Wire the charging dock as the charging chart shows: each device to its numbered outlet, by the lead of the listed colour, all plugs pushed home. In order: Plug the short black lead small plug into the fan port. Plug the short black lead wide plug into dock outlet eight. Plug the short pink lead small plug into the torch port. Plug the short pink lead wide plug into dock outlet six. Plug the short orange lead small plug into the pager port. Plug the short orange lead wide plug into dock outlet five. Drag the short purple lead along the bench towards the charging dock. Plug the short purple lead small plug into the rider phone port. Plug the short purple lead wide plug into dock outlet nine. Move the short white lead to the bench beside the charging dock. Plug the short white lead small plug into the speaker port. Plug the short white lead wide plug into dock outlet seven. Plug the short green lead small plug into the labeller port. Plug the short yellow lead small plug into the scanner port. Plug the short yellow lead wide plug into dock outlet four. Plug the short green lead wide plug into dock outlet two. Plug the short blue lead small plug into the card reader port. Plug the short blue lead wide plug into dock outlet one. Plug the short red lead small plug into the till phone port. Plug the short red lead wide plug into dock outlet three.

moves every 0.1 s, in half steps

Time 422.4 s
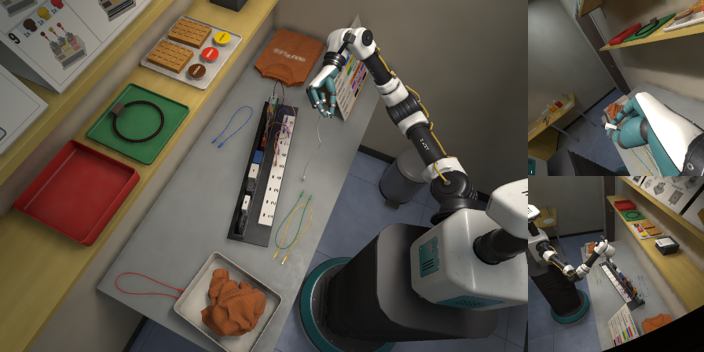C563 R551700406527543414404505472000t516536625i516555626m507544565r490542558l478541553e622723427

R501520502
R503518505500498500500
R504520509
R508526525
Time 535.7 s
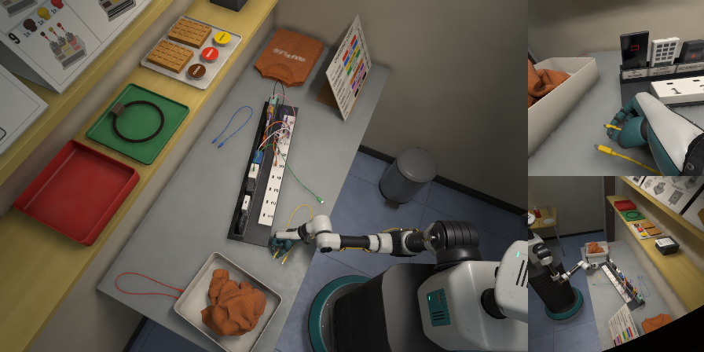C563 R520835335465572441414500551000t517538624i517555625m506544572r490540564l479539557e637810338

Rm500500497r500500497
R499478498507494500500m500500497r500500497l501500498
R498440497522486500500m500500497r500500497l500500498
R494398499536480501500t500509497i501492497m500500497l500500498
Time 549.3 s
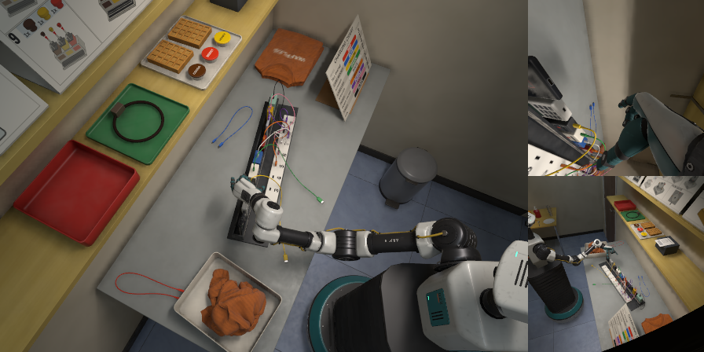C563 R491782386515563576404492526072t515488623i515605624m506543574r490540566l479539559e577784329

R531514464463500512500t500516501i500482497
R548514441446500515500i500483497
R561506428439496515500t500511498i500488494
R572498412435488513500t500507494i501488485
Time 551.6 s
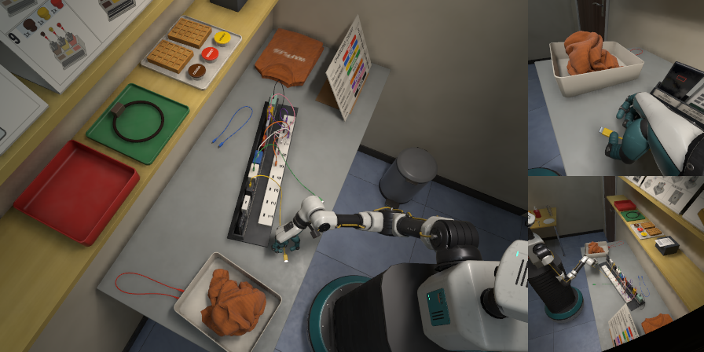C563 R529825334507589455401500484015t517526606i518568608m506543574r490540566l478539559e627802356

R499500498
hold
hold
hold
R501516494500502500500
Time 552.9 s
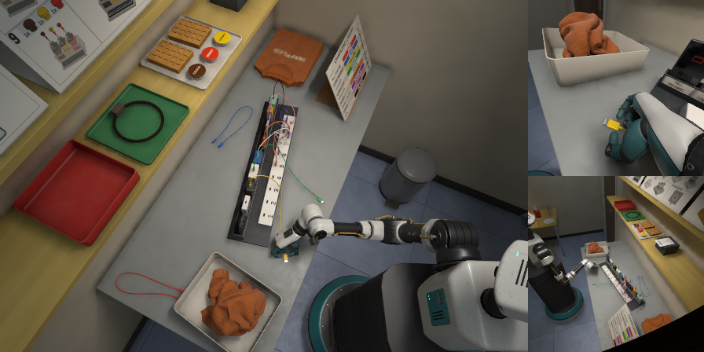C563 R529838332505589455401499487015t517526606i518568608m506543574r490540566l478539559e629806349

hold
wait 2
R496498498
R495500496
hold
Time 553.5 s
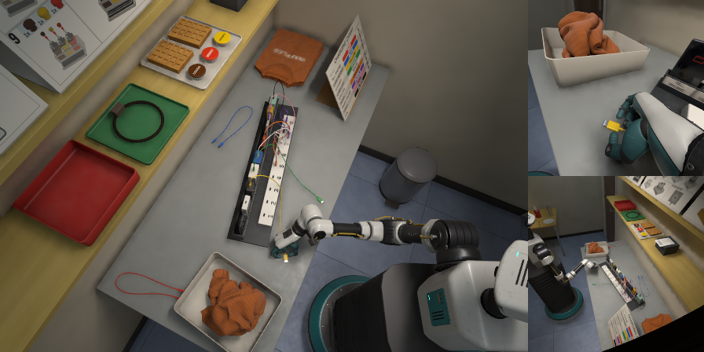C563 R529839332505589455401499487015t517526606i518568608m506543574r490540566l478539559e629806348

R501502497
hold
R502502499
hold
R501502497t500500501
Ri499500500
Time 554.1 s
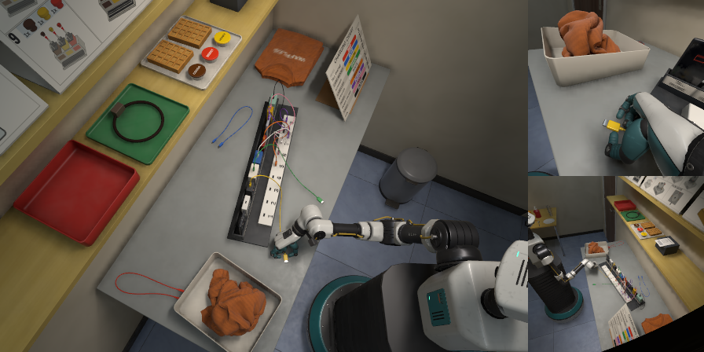C563 R529839332505589455401499487015t517526606i517568608m506543574r490540566l478539559e629806348

Rt500500501
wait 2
Rt500505501i500495500
Rt500505500
R501500497i501495500
Ri501495500
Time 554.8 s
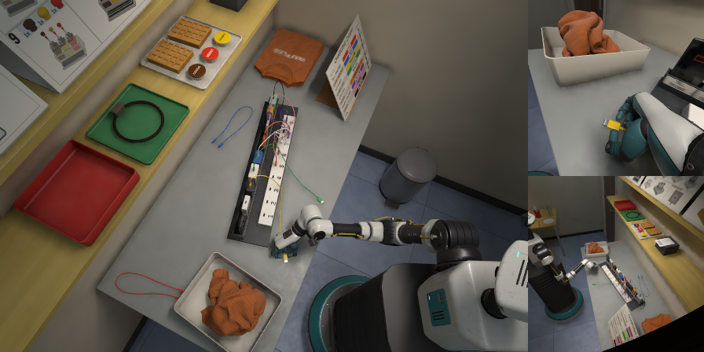C563 R529839332505589455401499487009t518530606i518564608m506543574r490540566l478539559e628806348

Ri501495500
Rt499497501i500495500
Ri500495500
Rt500501500i500499499r500500499
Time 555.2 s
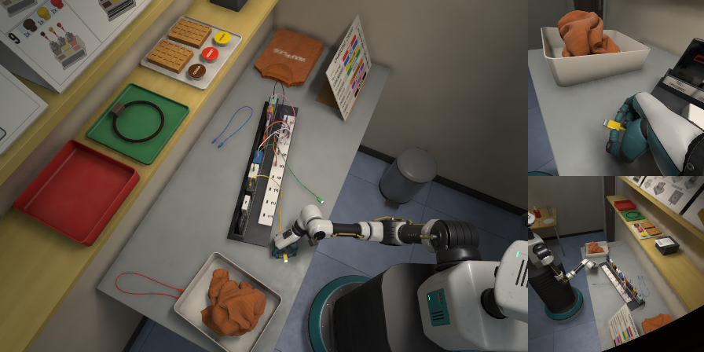C563 R528839332505589455401499487007t517529606i518559608m506543574r490540566l478539559e628806348

R502502499t500505499i500498498m500501498r500500497l501500498
Rt501506498i501498498m501500497
Ri501496498r500500497l501500497
R501498497i501495498m500500497r500500497
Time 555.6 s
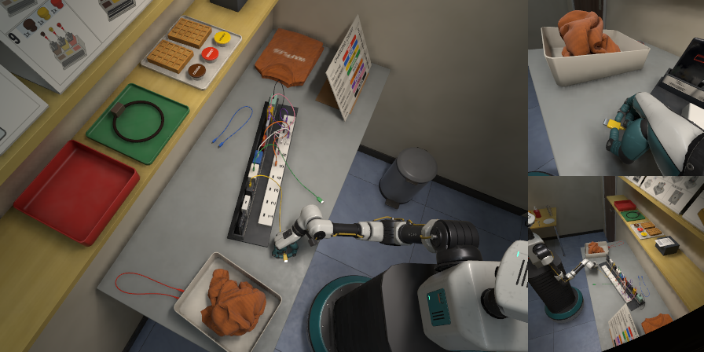C563 R529839332505589455401499487004t518532606i519559608m507543571r490540563l479539557e629806348

R501500497t499504499m500500497r500500497l501500497
Rm500500497r500500497
Rt499503498m500500497r500500497l500500498
Rm500500497l500500498
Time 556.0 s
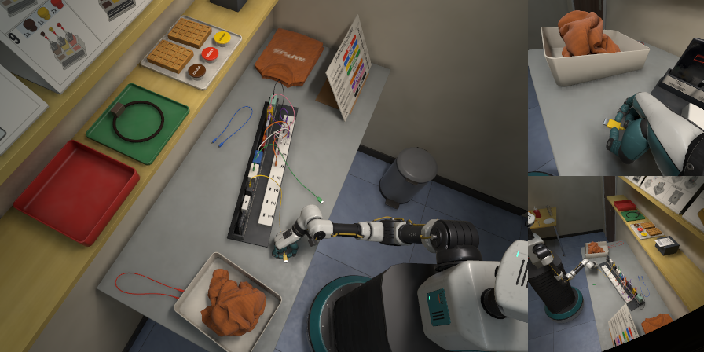C563 R529839332505589455401499487004t518533606i518559608m506543567r491540559l479539554e629806348

Rm500500497r500501497l500500498
Rm500500497l500501498
Rm500501498
hold
Rm500501499r499501499l500501499
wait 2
R501490497r500502499l500501499
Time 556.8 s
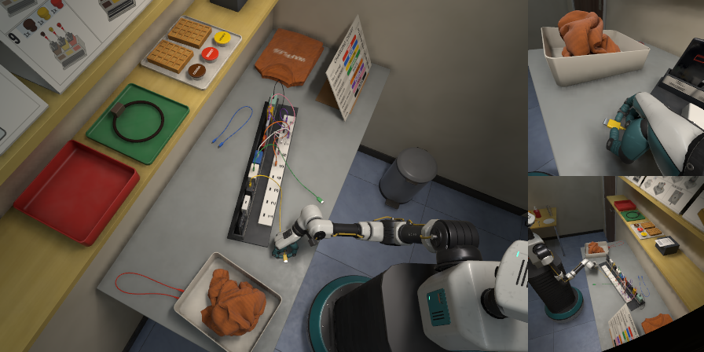C563 R529839332505589455401499487005t518533606i518559608m506545563r490542556l478541551e629806348

R501484497
R499478498
R499478498t499501499i500496498m500500501r500500501l501500501
R499476498i500497499m500500503r500499503l501499503
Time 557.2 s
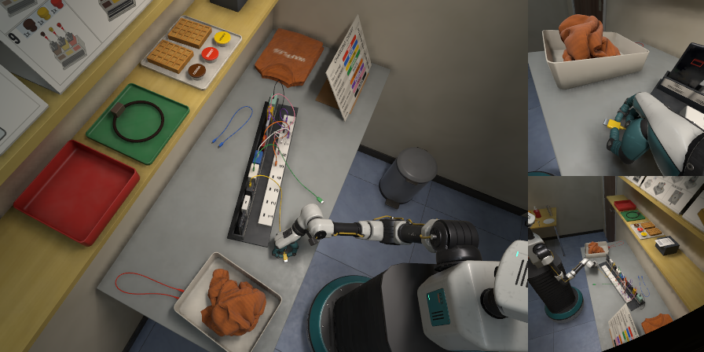C563 R528836332505589455401499487005t518533606i518560608m506545563r490543556l478542551e628806349

R502478499
R502484499m500499503r500499503l500499503
hold
hold
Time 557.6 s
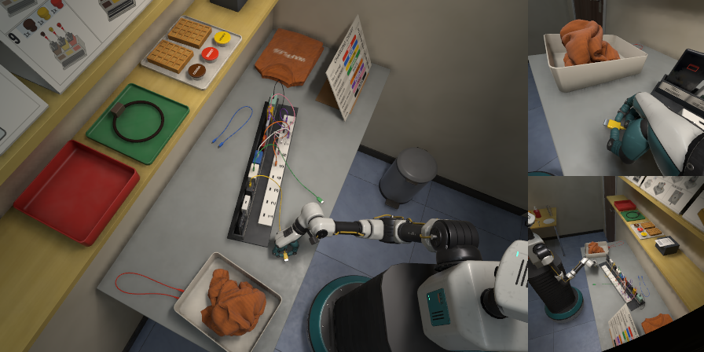C563 R529833332505589455401499487004t517533606i518560608m506544567r490542560l478541554e628805350

hold
R498464501505484508500t500502499i501495498
R496432509512466519500i501494497m500501499r500500499l501500499
R503422534522452524500t500503498m500501498r500501498l500501498
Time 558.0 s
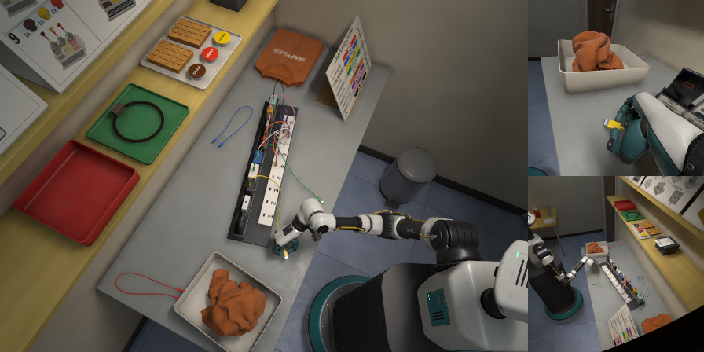C563 R528825334504592461404493472004t517533606i518560608m506544566r490542559l479541554e627803354

R512440561530450521500r500501497
R521460586536452515500m500500498l500501498
R527474599538456511500
R528484601535460506500
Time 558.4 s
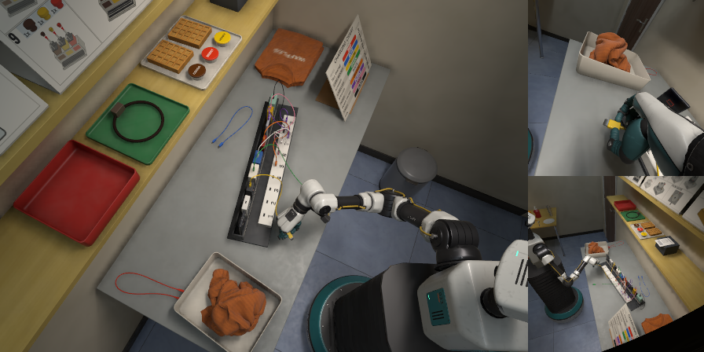C563 R532819352503599486419494442004t517533606i518560608m506544564r490543557l478542552e626792372

R529484602534462505500
R529486602533464503500
R530486604533464503500
R530486607530466502500
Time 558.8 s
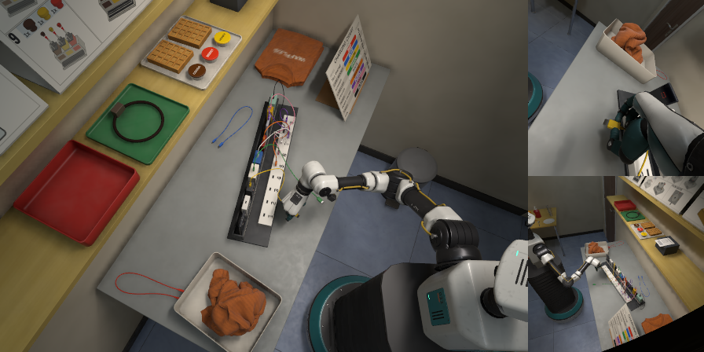C563 R538817374501600509436508423004t517533606i518560608m506544564r490543557l478542552e629778386

R527486606528468503500
R523488606525470506500
R515488606525472510500
R492490602523476521500
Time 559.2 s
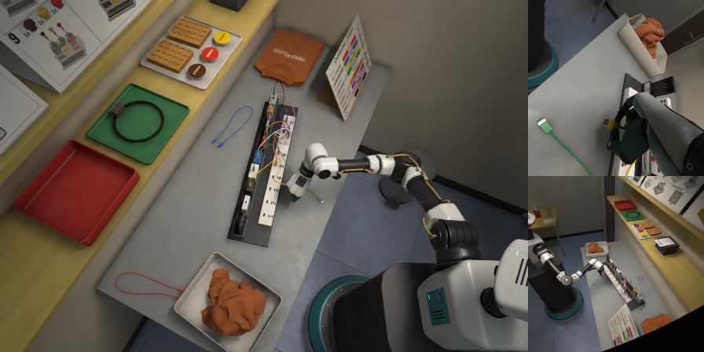C563 R541815396493596525452519414004t517533606i518560608m506544564r490543557l478542552e632764394

R469494598522478535500
R444498583518484548500
R431500570519488556500
R423500551517494560500t500504498i501493496m500501499r499500499
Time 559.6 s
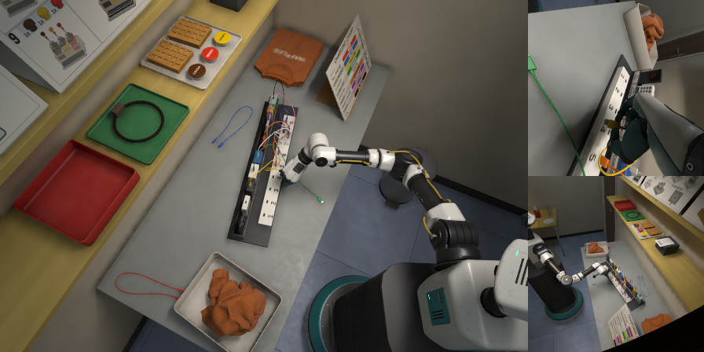C563 R528814413459584535456515412004t517533606i518560608m506544564r490543557l478542552e632761396

R428502532515496557500t500505498i501492496
R440502517511500547500t501506497i502491495l500500499
R452500507509502537500t501507497i502490495r500501499
R473498498504502521500t501508496i502490494
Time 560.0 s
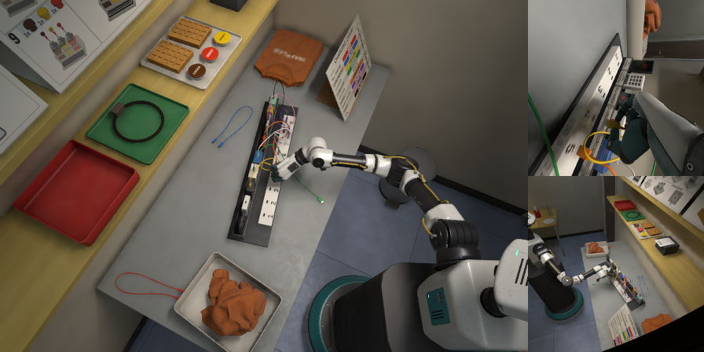C563 R516814417437566540452508412005t518533606i518559608m506545563r490543556l478542551e631768392

Rt500506496i502491495
Rt500503498i501494497m500500499
R501498497501500502500t500502498i501495497
Rm500499500
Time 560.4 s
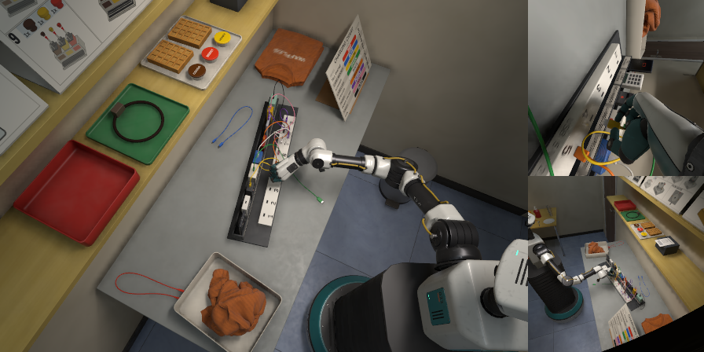C563 R516814417435565540452507412005t518533606i518560608m506545562r490543556l478542551e631769392

Rm500500501r500500501l501500501
hold
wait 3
R502494496
hold
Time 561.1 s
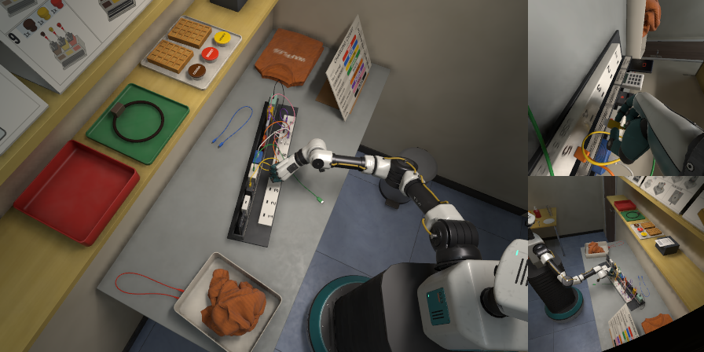C563 R516814417435565540452507412005t518533606i518560608m506545563r490543557l478542552e631769392

hold
R500496496
hold
hold
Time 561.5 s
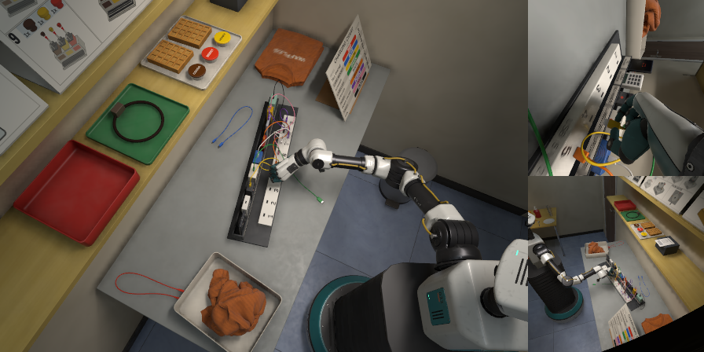C563 R516814417435565540452507412005t518533606i518560608m506545563r490543557l478542552e631769392

R502502499500490507500
R504508500500480514500
R506510501499474517500t499503498i501494497
R503508501499472517500t499502498
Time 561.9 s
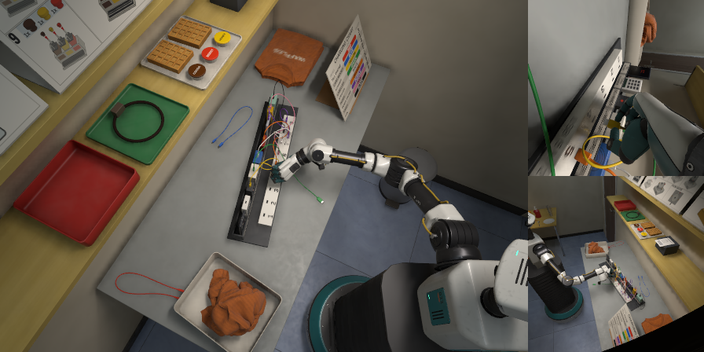C563 R516816417425559531463503407005t518533606i518560608m506545563r490543557l478542552e630768392

R502508499498472520500
R502508499498472520500t500502499
R502508499500472519500
R502510499500472519500
